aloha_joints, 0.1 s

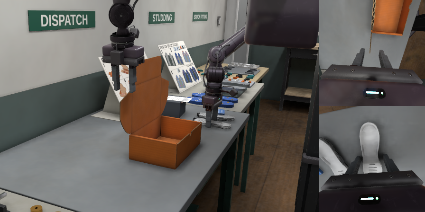R joints 30 71 -74 99 -49 -23 111, 317 -361 12, 0 0 -100, 7 100 0, 64. L joints 96 46 -105 108 -73 3 61, 449 164 248, 0 -11 -99, -100 0 0, 40. Torso joints 891. Base. Camera -47 1068 477, 38 -89 -27, -92 -40 4
[1.675, 0.808, -1.839, 1.890, -1.270, 0.059, 1.072, 0.37, 0.515, 1.233, -1.299, 1.726, -0.853, -0.398, 1.932, 0.58, 0.891, 0.000, 0.000, 0.000]

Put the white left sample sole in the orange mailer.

[1.675, 0.807, -1.839, 1.889, -1.271, 0.059, 1.072, 0.37, 0.515, 1.232, -1.299, 1.723, -0.851, -0.396, 1.930, 0.32, 0.891, 0.000, 0.000, 0.000]
